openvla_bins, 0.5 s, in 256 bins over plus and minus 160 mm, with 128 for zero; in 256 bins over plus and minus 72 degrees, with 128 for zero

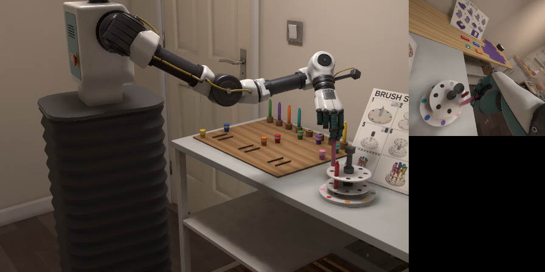R 380 -1 1544, 4 97 23, 3 23 -97, 3, tips 15 38 125, 24 57 125, 5 55 126, -11 43 56, -22 42 51. Base. Camera 691, -3 -95 -32

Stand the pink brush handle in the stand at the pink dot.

126 134 128 128 130 129 0 128 128 128 128 128 128 128 128 128 128 128 128 128 128 128 128 128 128
